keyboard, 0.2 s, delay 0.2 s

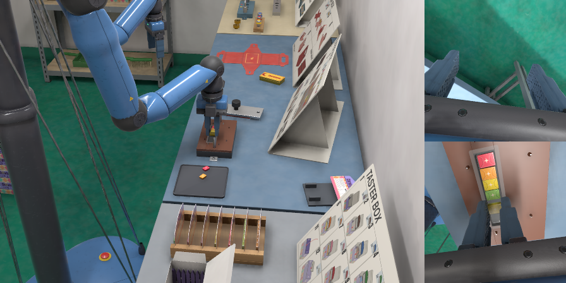R -8 915 1499, 0 100 0, 99 0 -12, 18. L -228 831 1972, 0 100 0, -40 0 92, 94. Base. Camera 965, -1 54 84, 100 1 0

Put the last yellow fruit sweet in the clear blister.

R> f1 w1 x3
